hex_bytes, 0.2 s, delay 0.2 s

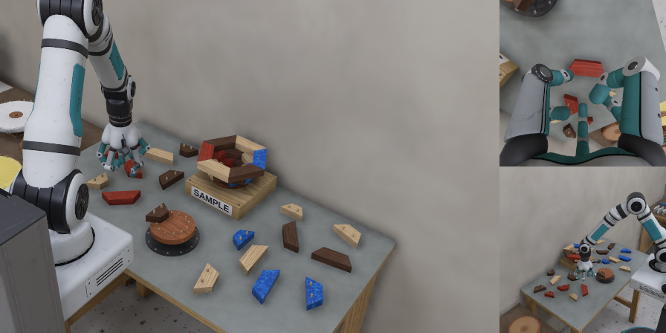R -281 929 1274, 0 100 0, -80 0 61, 57, tips 0 -37 147, 26 -8 108, 21 29 146, -22 30 147, -25 -9 108. Base. Camera 1048, 5 58 82, 100 -8 0

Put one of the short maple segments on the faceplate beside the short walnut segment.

7FF7FE800800800800A268008008008008008008008008008008008008008008008269D6800
